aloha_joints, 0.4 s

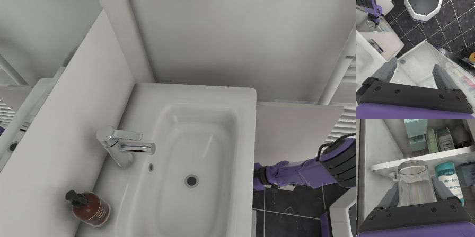R joints 65 7 -20 71 15 56 12, 427 -533 437, 58 -58 -57, 71 71 0, 80. L joints 151 -13 33 52 35 -120 75, 502 -15 1110, 0 0 -100, 0 100 0, 94. Torso joints 602. Camera 704 -252 1441, -21 -55 -81, -83 54 -15
[2.631, -0.222, 0.579, 0.905, 0.602, -2.088, 1.305, 1.00, 1.128, 0.116, -0.353, 1.237, 0.259, 0.977, 0.210, 0.85, 0.602]

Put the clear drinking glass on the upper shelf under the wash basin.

[2.633, -0.220, 0.579, 0.909, 0.602, -2.086, 1.304, 1.00, 1.065, 0.236, -0.334, 0.960, 0.291, 0.773, 0.189, 0.59, 0.602]
